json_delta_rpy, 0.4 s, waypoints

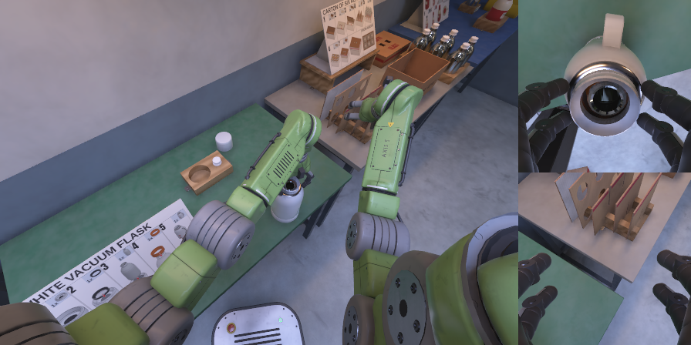R 638 -443 328, 62 -27 -74, -40 -92 0, 100, tips 19 -58 146, 18 58 147, -18 58 146, -18 -58 146. L 492 -167 196, 0 0 -100, 24 -97 0, 67, tips 19 41 146, 18 -41 146, -18 -41 146, -18 42 146. Base. Camera 106 -12 846, 56 -8 -82, -14 -99 0

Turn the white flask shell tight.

{"right": {"position": {"x": 0.2, "y": -0.2, "z": 0.8}, "rotation": {"roll": -0.1, "pitch": -0.1, "yaw": 0.0}, "thumb": {"thumb_x": 0.0, "thumb_y": 0.1, "thumb_z": 0.0}, "index": {"index_x": 0.0, "index_y": -0.4, "index_z": -0.5}, "middle": {"middle_x": 0.0, "middle_y": 0.5, "middle_z": -0.4}, "ring": {"ring_x": 0.0, "ring_y": 0.3, "ring_z": 0.0}}, "left": {"position": {"x": 0.2, "y": 0.0, "z": 0.0}, "rotation": {"roll": 0.0, "pitch": 0.0, "yaw": -0.3}, "grip": 0.43, "thumb": {"thumb_x": 0.0, "thumb_y": -8.0, "thumb_z": 0.0}, "index": {"index_x": 0.0, "index_y": 9.0, "index_z": 0.0}, "middle": {"middle_x": 0.0, "middle_y": 8.0, "middle_z": 0.0}, "ring": {"ring_x": 0.0, "ring_y": -8.1, "ring_z": 0.0}}}
